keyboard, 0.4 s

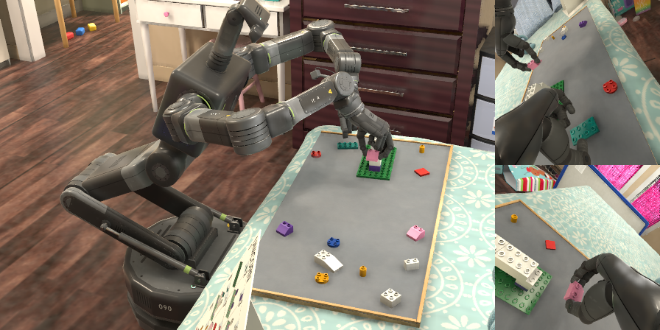R 303 884 1605, -1 100 0, 96 1 -27, 25, tips 16 25 124, 24 66 125, 6 66 125, -10 43 56, -22 42 51. L 252 946 1845, -1 100 0, 5 0 100, 29, tips 15 -16 109, 16 -76 108, 6 -44 74, -10 -40 66, -21 -39 60. Base. Camera 1000, -3 49 87, 100 5 0

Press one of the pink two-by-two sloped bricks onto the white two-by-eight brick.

R> d12 f13 w46 x14 L> d9 f20 s4 x1 thumb 1 1 -5 index 0 2 0 middle 0 0 1 ring 0 -1 0
